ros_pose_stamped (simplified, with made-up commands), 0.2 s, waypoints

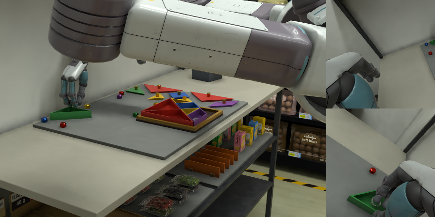R 864 -487 66, 0 0 -100, 35 94 0, 14, tips 22 40 153, 34 75 155, 9 75 154. L 597 -63 325, 0 0 -100, -100 0 0, 119, tips 22 14 152, 30 -130 154, 6 -130 154. Camera 280 1070 549, 15 -94 -30, -99 -17 2
right_pose: {position: {x: 0.8643, y: -0.4867, z: 0.0657}, orientation: {x: -0.179, y: -0.984, z: 0.002, w: 0.000}}
right_gripper: {position: 0.0144}
right_thumb: {thumb_x: 0.0216, thumb_y: 0.0403, thumb_z: 0.1527}
right_index: {index_x: 0.0338, index_y: 0.0750, index_z: 0.1547}
right_middle: {middle_x: 0.0086, middle_y: 0.0751, middle_z: 0.1545}
left_pose: {position: {x: 0.5970, y: -0.0629, z: 0.3252}, orientation: {x: 0.707, y: -0.707, z: -0.001, w: 0.002}}
left_gripper: {position: 0.1190}
left_thumb: {thumb_x: 0.0215, thumb_y: 0.0136, thumb_z: 0.1519}
left_index: {index_x: 0.0299, index_y: -0.1296, index_z: 0.1536}
left_middle: {middle_x: 0.0058, middle_y: -0.1302, middle_z: 0.1545}

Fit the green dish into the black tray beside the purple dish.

right_pose: {position: {x: 0.8640, y: -0.4870, z: 0.0562}, orientation: {x: -0.179, y: -0.984, z: 0.002, w: 0.000}}
right_gripper: {position: 0.0145}
right_thumb: {thumb_x: 0.0218, thumb_y: 0.0403, thumb_z: 0.1528}
right_index: {index_x: 0.0339, index_y: 0.0749, index_z: 0.1540}
left_pose: {position: {x: 0.5969, y: -0.0628, z: 0.3252}, orientation: {x: 0.707, y: -0.707, z: -0.001, w: 0.002}}
